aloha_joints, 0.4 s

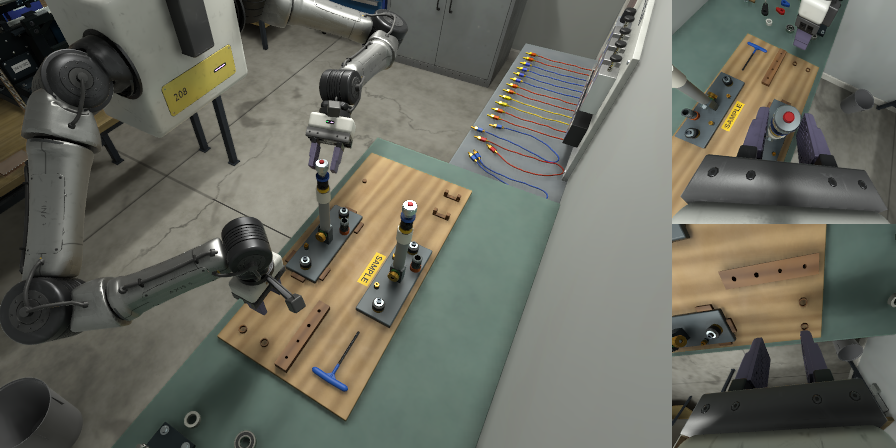R joints 34 51 -45 119 60 -100 50, 424 -272 165, 1 3 -100, 2 -100 -3, 40. L joints 62 42 -79 132 57 -46 16, 391 9 279, 20 -77 -61, -96 -27 2, 37. Torso joints 470. Base. Camera 754 -534 865, -33 54 -77, 86 51 -1
[1.084, 0.738, -1.377, 2.301, 1.000, -0.801, 0.286, 0.39, 0.585, 0.883, -0.777, 2.070, 1.054, -1.748, 0.874, 0.43, 0.470, 0.000, 0.000, 0.000]

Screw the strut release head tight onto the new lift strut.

[1.235, 0.643, -1.323, 2.300, 1.189, -1.133, 0.630, 0.39, 0.493, 0.860, -0.775, 2.237, 0.939, -1.502, 0.756, 0.43, 0.470, 0.000, 0.000, 0.000]
